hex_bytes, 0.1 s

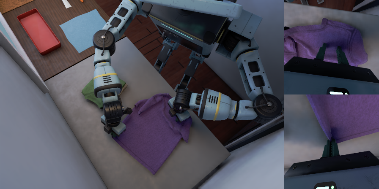R -112 1022 270, -6 98 -21, 76 -10 -64, 3. L 194 1027 366, 0 100 1, 50 0 -87, 34. Base. Camera 1827, 2 90 43, 100 -2 0

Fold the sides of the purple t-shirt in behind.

800800800800800800F50800800800800800800B05800800800
